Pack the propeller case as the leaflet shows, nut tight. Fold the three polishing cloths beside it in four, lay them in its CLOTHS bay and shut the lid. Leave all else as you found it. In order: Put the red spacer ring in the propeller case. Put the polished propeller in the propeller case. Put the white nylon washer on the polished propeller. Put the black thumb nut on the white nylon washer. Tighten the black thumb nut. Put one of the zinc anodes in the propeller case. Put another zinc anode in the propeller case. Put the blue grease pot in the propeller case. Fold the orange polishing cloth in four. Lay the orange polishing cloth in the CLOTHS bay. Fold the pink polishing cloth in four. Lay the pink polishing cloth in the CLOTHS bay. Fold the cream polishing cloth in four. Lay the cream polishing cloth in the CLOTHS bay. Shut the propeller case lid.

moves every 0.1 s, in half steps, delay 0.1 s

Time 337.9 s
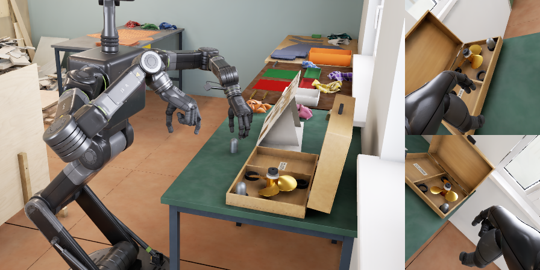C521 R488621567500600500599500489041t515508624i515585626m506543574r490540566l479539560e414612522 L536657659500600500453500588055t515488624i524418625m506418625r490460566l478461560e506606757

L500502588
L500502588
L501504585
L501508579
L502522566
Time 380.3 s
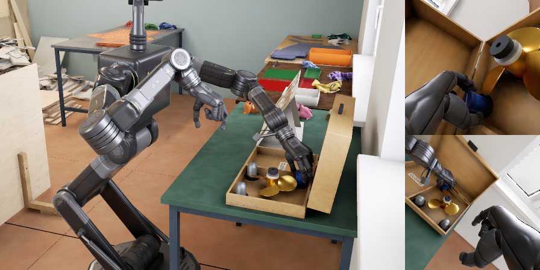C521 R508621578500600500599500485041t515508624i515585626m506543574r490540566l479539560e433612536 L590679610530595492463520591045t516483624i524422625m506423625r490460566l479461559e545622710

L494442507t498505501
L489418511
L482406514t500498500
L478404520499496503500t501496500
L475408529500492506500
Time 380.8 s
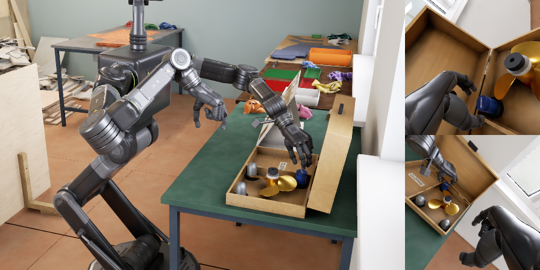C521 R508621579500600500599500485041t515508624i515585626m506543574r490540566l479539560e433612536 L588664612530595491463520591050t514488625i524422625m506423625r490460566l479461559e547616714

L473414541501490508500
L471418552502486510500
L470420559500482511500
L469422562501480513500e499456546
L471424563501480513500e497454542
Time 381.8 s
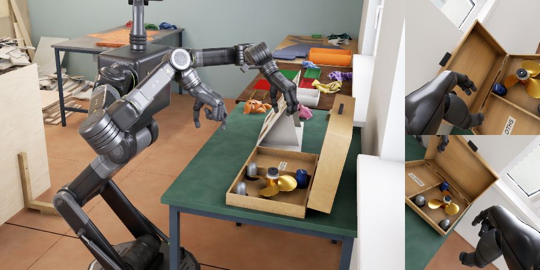C521 R508621579500600500599500485041t515508624i515585626m506543574r490540566l479539560e433612536 L573625637514599497436511576046t515484625i524422625m506423625r490460566l479461559e547595735

L470424566501480514500
L471428563501480514500
L473432558501480513500
L476442548502484510500
L482454537501488508500
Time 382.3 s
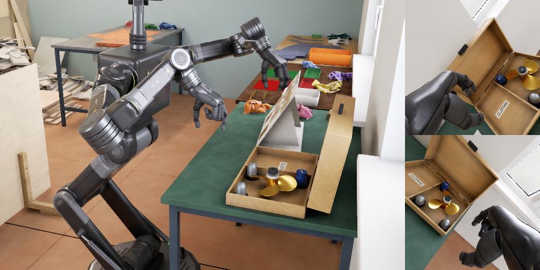C521 R508621579500600500599500485041t515508624i515585626m506543574r490540566l479539560e433612536 L566607653504600499423504564046t515484625i524422625m506423625r490460566l479461559e543587744

L488470524500492506500
L494486513
hold
hold
hold
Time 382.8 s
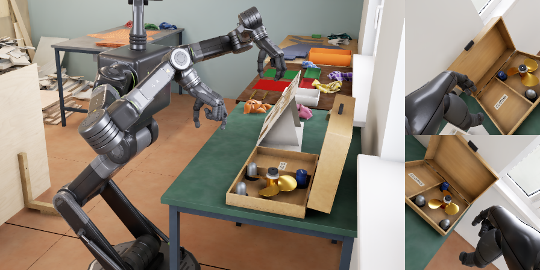C521 R508621579500600500599500485041t515508624i515585626m506543574r490540566l479539560e433612536 L563601658500600500419500559046t515484625i524422625m506423625r490460566l479461559e542584746

hold
hold
L498498501
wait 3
B500501500
B499505500
B498511501
B496518502
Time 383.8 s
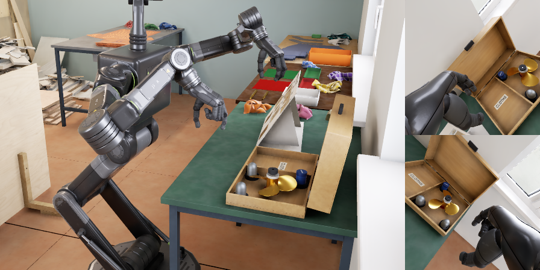C521 R508621579501600500599499485041t515508624i515585626m506543574r490540566l479539560e433612537 L563601658500600500419500559046t515484625i524422625m506423625r490460566l479461559e542583746

B495524502
B493531502
B492536503
B491542504
L498498501 B490547504
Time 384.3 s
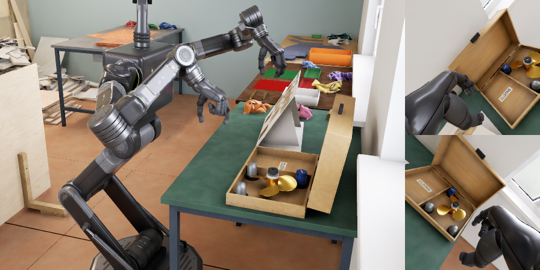C521 R511621593501600500599499486041t515508624i515585626m506543574r490540566l479539560e437612550 L566601673500600500419500559046t515484625i524422625m506423625r490460566l479461559e544584761

B489552504
B488556504
B487560505
B486564505
B486567506
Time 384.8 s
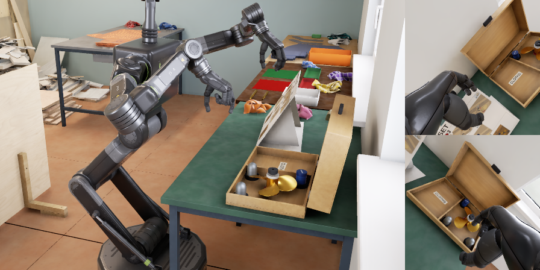C521 R517621622500600500599500488041t515508624i515585626m506543574r490540566l479539560e444612578 L570601702500600500418500557046t515484625i524422625m506423625r490460566l479461559e547584790

B485570506
B485572506
B484573505
B484574506
B484573506
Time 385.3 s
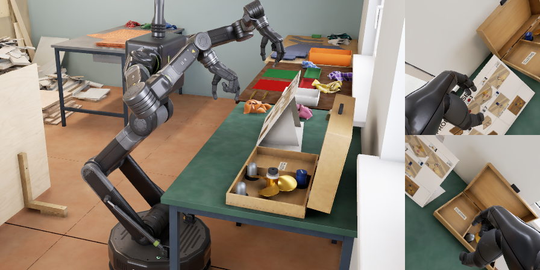C521 R525621660500600500599500490041t515508624i515585626m506543574r490540566l479539560e452612614 L576601742500600500417500556046t515484625i524422625m506423625r490460566l479461559e551583829

B484574506
B484573506
B485571506
B485569506
B486566505
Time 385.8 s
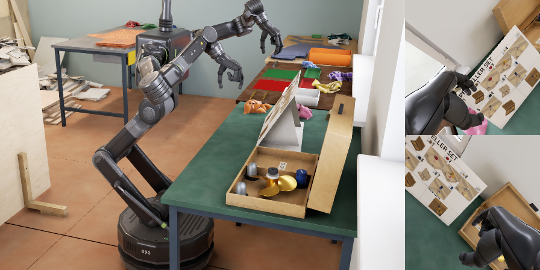C521 R531621701500600500600500492041t515508624i515585626m506543574r490540566l479539560e459612653 L581601784500600500416500554046t515484625i524422625m506423625r490460566l479461559e554583870

B486564505
B487560505
B488554505
B489551504
B491546503
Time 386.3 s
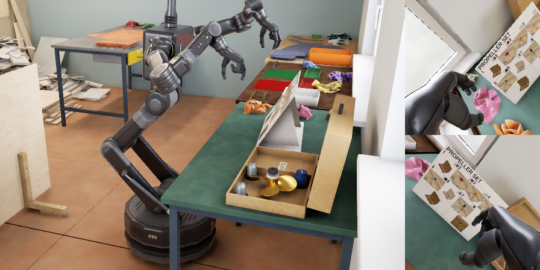C521 R536621733500600500600500494041t515508624i515585626m506543574r490540566l479539560e465612686 L584601816500600500415500552046t515484625i524422625m506423625r490460566l479461559e556583904

B492541503
B493535503
B493529502
B495523502
B496517502
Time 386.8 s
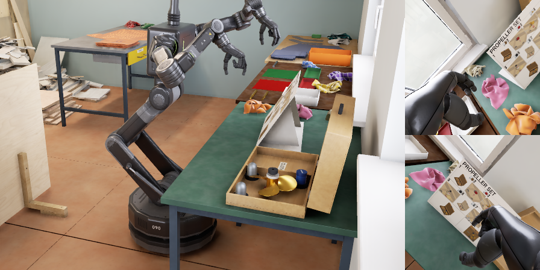C521 R539621757500600500600500495041t515508624i515585626m506543574r490540566l479539560e469612707 L587601841500600500414500551046t515484625i524422625m506423625r490460566l479461559e557583926

B498510501
hold
hold
hold
hold
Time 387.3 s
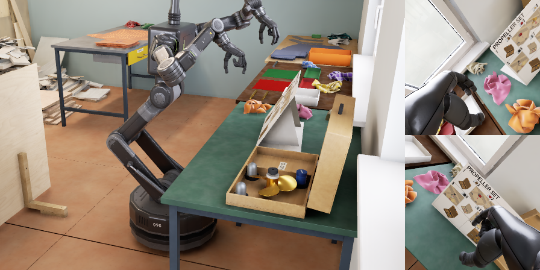C521 R540621762500600500600500495041t515508624i515585626m506543574r490540566l479539560e469612712 L587601846500600500414500551046t515484625i524422625m506423625r490460566l479461559e557583931

hold
L500500506m500499500
R499498509500496500500 L504514509501494502500t500502500i500498500m500498500
R501500513500492500500 L508532516500486506500
R502502521500486500500 L514554525503476512500
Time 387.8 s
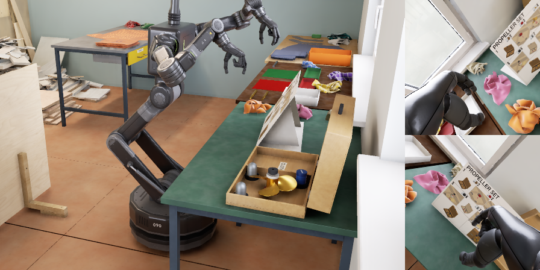C521 R540621762501600500600499496041t515508624i515585626m506543574r490540566l479539560e470612712 L587602846500600500413500550047t515484625i524422625m506422625r490460566l479461559e557584931

R501504525500484500500 L521570532503470514500
R503504529500482500500 L525576535503468514500
R503502529500482500500 L523576536501468514500
R502502527500480500500 L523574536502468516500
R500502528500480500500 L523574536504468516500e497522510
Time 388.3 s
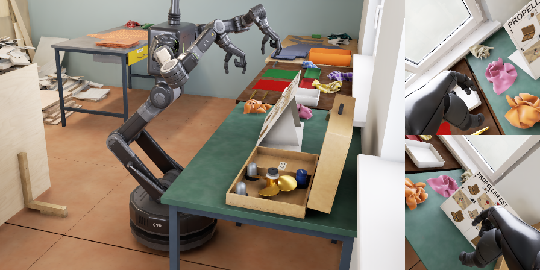C521 R541622768500600500600500510041t515508624i515585626m506543574r490540566l479539560e473613713 L592619853488599500405488528050t515486625i524421625m506421625r490460566l479461559e557591934

R500504528500482500500 L522574534503468514500
R500504528500482500500 L522574534503466514500
R502504527500482500500 L520576533503466514500
R503502529500480500500 L517572532503468514500
R502502527500480500500 L510568524501468514500
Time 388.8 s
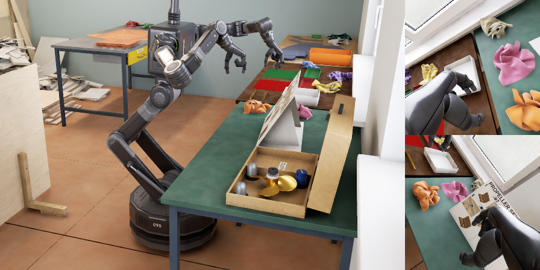C521 R541624774500600500597500526041t515508624i515585626m506543574r490540566l479539560e477615714 L598638862475597498403475499050t515486625i524421625m506421625r490460566l479461559e557598936

R500502528500482500500 L501560514498468516500
R500502528500482500500 L491554504496470517500
R502502527500482500500 L483548496496470517500
R501502525500482500500 L479544491496470517500e505514491
R501504525500482500500 L479544489494470517500
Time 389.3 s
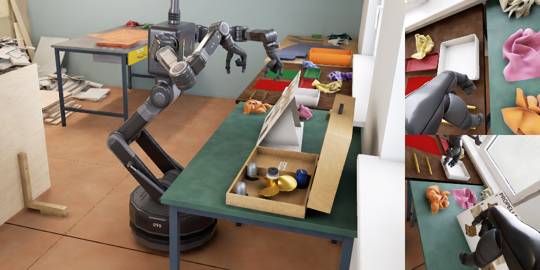C521 R542625781500600500591500541041t515508624i515585626m506543574r490540566l479539560e482617716 L597653864463592488411461475050t515486625i524421625m506421625r490460566l479461559e557605935

R500504526500482500500 L479540489493472516500
R501500523502484499500 L479534491495474515500
R499500520502488499500 L483528494496480512500
R499500513500492500500 L487520494497486508500
R498500507 L492510497497492503500
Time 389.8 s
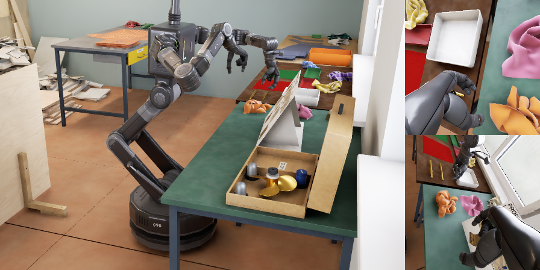C521 R543625787500600500585500553041t515508624i515585626m506543574r490540566l479539560e486619718 L593662861456586475424450458050t515486625i524421625m506421625r490460566l479461559e558609933

R499500503500498500500
L498498501500500500500
hold
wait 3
R497498499
hold
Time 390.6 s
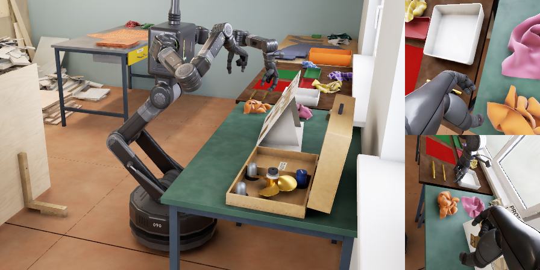C521 R543626788500600500583500555041t515508624i515585626m506543574r490540566l479539560e487619719 L592665861455585472428447455050t515486625i524421625m506421625r490460566l479461559e558610933

R497498499
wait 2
L492508497
L486522493
L479538489
L475546486
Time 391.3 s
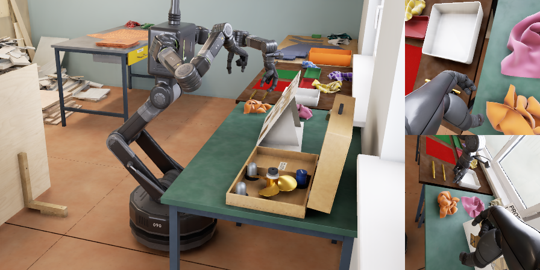C521 R543626788500600500583500555041t515508624i515585626m506543574r490540566l479539560e487619719 L590667860455585472428447455050t515486625i524421625m506421625r490460566l479461559e558611933

L472550483
L471548481
L472544483
L473538485
L476528488
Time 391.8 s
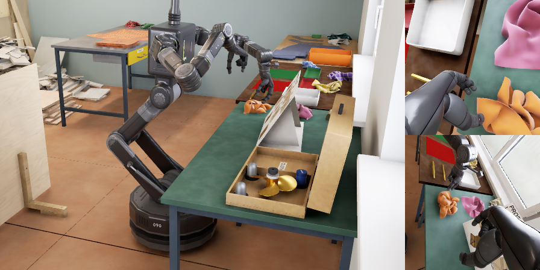C521 R543626788500600500583500555041t515508624i515585626m506543574r490540566l479539560e487619719 L584679856455585472428447455050t515486625i524421625m506421625r490460566l479461559e558617931

L483518490
L489508494
hold
hold
R498498501
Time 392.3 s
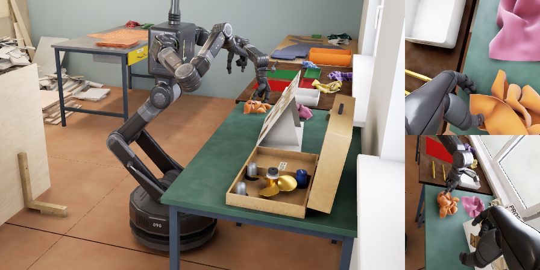C521 R543626787500600500583500555041t515508624i515585626m506543574r490540566l479539560e487619719 L581683854455585472428447455050t515486625i524421625m506421625r490460566l479461559e558620930

hold
Lt500494500i500505500m500505500
L495498498
L492498497i500505500m500505500
L490498495t500495500i500505500m500505500
Lt500495500i500505500m500505500
Lt500495500i500505500m500505500
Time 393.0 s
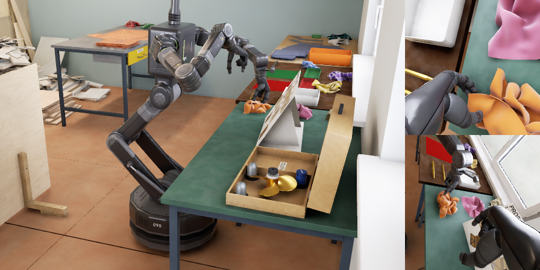C521 R543626787500600500583500555041t515508624i515585626m506543574r490540566l479539560e487619719 L580683853455585472428447455038t515480625i524426625m506427625r490460566l479461559e558620930

L498498501t500495500i500506500m500505500
Lt500494500i500506500m500505500
Lt500494500i500506500m500505500
Lt500494500i500506500m500505500
Lt500495500i500506500m500505500
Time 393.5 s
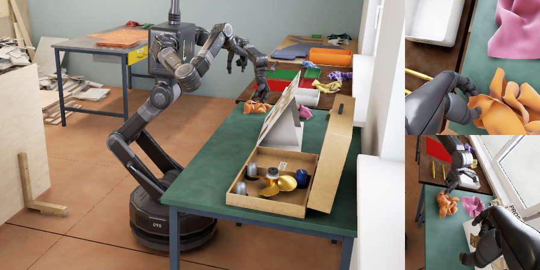C521 R543626787500600500583500555041t515508624i515585626m506543574r490540566l479539560e487619719 L579683853455585472428447455020t515471625i524436626m506435625r490460566l479461559e558620930

Lt500494500i500506500m500505500
Lt500494500i500506500m500505500
Lt500494500i500506500m500505500
Lt500494500i500506500m500505500
Lt500494500i499506500m500505500
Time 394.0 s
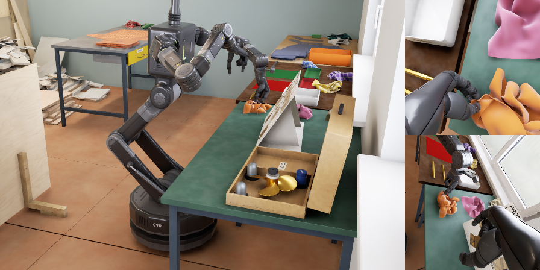C521 R543626787500600500583500555041t515508624i515585626m506543574r490540566l479539560e487619719 L579683853455585472428447455005t515463625i524444626m506442626r490460566l479461559e558620930

Lt500493500i499507499m500506500
Lt500493499i499507498m500506499
Lt500494499m500507499
Lt500492498i499504499m500504498
Lt501482495i498507498m499507496r500500499l500500499
Lt502474492i496511496m499510494r500500497l500500497
Lt502470489i496513495m499512493
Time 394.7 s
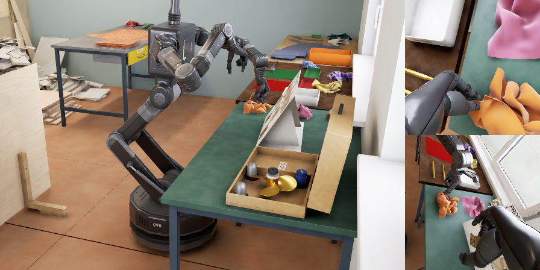C521 R543626787500600500583500555041t515508624i515585626m506543574r490540566l479539560e487619719 L579683853455585472428447455000t515461626i525449626m507446627r490460566l479461559e558620930

Lr500500497
Lr500500497l501499498
Ll501499498
Lm497513493r499500497l501499498
Lr499500497l500500498
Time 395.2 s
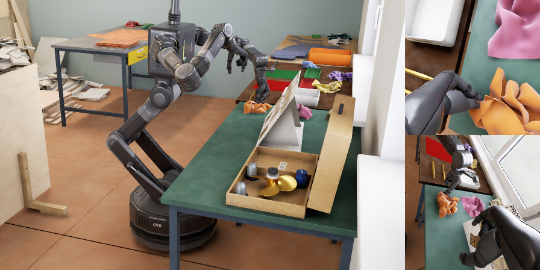C521 R543626787500600500583500555041t515508624i515585626m506543574r490540566l479539560e487619719 L579683853455585472428447455000t516459626i526449626m508446627r491460561l479460555e558620930

Ll500500498
Lr500499497l500500498
Ll500499498
hold
Rt500499500i500503500m500500502 Lr500499499l500499499
Rt500493501i502509501m499503518 Lr500499499l500499499
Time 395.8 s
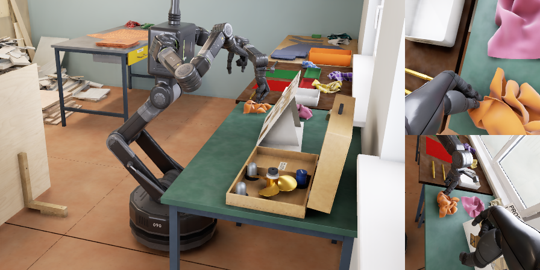C521 R543626787500600500583500555041t515508624i515585626m506543574r490540566l479539560e487619719 L579683853455585472428447455000t516458626i526449626m504447626r490459557l479459552e558620930

Rt500486501i506515500m498520539
Rt500482499i506516499m500552547 Lr499499499
Rt500486498i506512498m501555533
Rt500493498m502542513 Lr500499500
Rm501521500 Lr500499500
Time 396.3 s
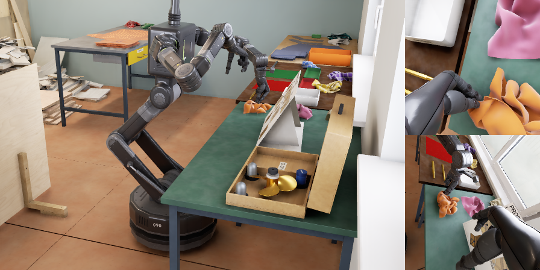C521 R543626787500600500583500555089t515491624i521604625m505586625r490540566l479539560e487619719 L579683853455585472428447455000t516458626i526449626m504447626r490458556l478458551e558620930

Ri501501500
Rm500504499
R498498501502502499500t500509501i500492501m500495500 L497492499
R499502498509504501500t500514501i500488501m500489500 L495480498e504486499
R503506497516506502500t500515501i500489500m500488500 L494466496
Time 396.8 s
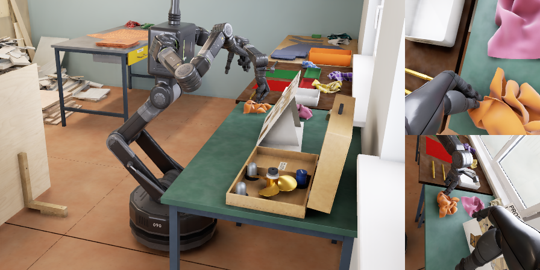C521 R543626787500600500583500555096t515490623i523604625m506605625r490540566l479539560e487619719 L579683853455585472428447455000t516458626i526449626m504447626r490457556l478458551e558620930

R504510494523510504500t500513500m500488500 L493452494
R506512493527512504500t500513500i500493499m500488500 L493442492
R506514493532514505500t500507500i500488500m500488500 L492436490
R506514493532514505500t500507500i500488500m500490500 L492436490498502501500
R506516493531514503500t500508500i500498500m500498500r500500499 L492436490497504499500
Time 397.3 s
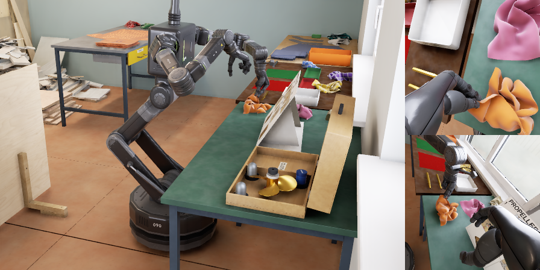C521 R545629787498598520588492547060t515511624i523587625m506585625r490540566l479539560e479624717 L578671851455585472428447455000t516458626i526449626m504447626r490457556l478458551e559615929

R506516493529512503500t499500500i500499500m500499500r499500500 L492436490494504496500
R506516493530514505500t500502500i500498500m500498500r499500500 L492436490493506492500
R507514495532514505500t501513498i500489499m500490498r500500498l500500498 L492438490487510490500e497470514
R507516495532514505500t501500500i500498500m500498500r501500500l500500501 L492438490487512488500e495472519
R505516496532512505500t500497500l500500501 L492438490483512485500
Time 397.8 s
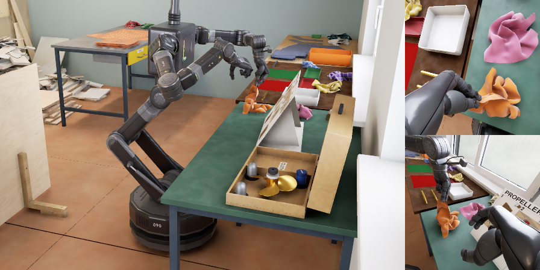C521 R547633786498589546593485533046t515517624i523579625m506579625r490540566l479539559e468629716 L576656848458585469423449462000t515458626i526449626m504447626r490457556l478458551e559609930

R504516494529514503500r500500501l500500501 L490438491483514485500
R507516495529514503500 L490438491481514484500
R505516496530514505500 L491438488481514484500
R505518496532512505500 L492438490481514484500
R505518496532514505500 L492438490481516484500
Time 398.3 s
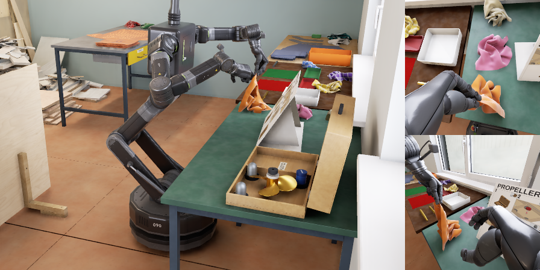C521 R549636785501575566596482519050t515514624i523580625m506579625r490540566l479539560e458633716 L575642845465586462414454477000t515458626i526450626m504447626r490457556l478458551e557604935

R507518495532514505500 L492438490483516483500
R505516496530514505500 L492438490483514485500
R505518496529512503500 L491438488481514486500
R506518498529512503500 L492440490481514484500
R507518497532514505500 L492440490481514484500e490486517
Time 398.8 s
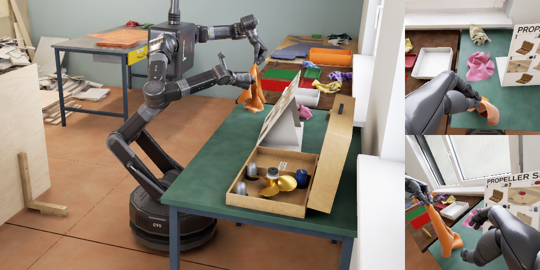C521 R550640784507555583599483503050t515514624i523580625m506579625r490540566l478539560e451639718 L573627842471584453407465495000t515457626i526450626m504447626r490457556l478458551e555601939

R506518498532514505500 L492438490481514484500e490482513
R506518498530514505500 L492438490481514484500
R506518498530512505500 L492440490483514483500
R506518498530512505500 L494440490483514483500
R506520498532514505500e482538531 L494438490481514484500
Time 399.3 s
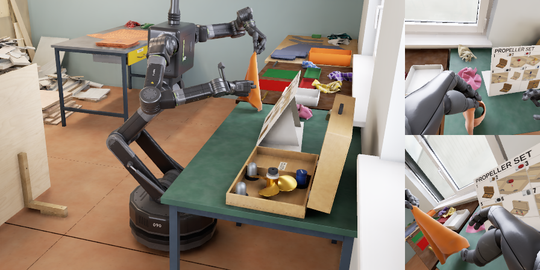C521 R552644784516529594598489486050t515514624i523580625m506579625r490540566l478539560e446647724 L571611838477578443403480513000t514457626i526450626m504448626r490457556l478458551e553598943

R506518498529514503500e482536531 L494442490481514484500
R504516500527512504500 L494446491483512485500
R504512500523510504500 L494454491487512488500
R504510500519508503500 L495462493488510492500
R502508499513506501500 L496474495491506495500
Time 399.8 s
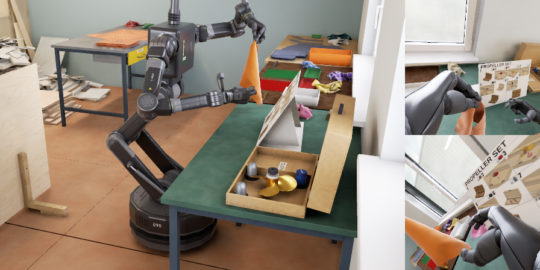C521 R554648783526506596597498474050t515514624i523580625m506579625r490540566l478539560e442656732 L570597835480573434403496525000t514457626i526450626m504448626r490457556l478458551e552597944

hold
hold
L500500500499500498500
hold
hold
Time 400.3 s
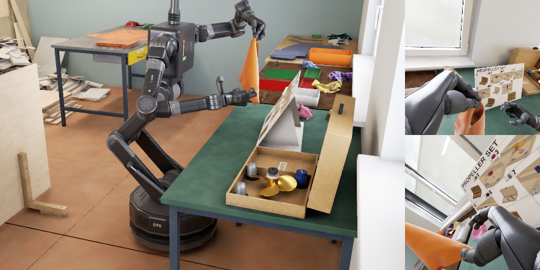C521 R555649783529500596596500471050t515514624i523580625m506579625r490540566l478539560e441659734 L570593835480571432404500528000t514457626i526451625m504448626r490457556l478458551e552597944

hold
hold
R501498502
L500498500
hold
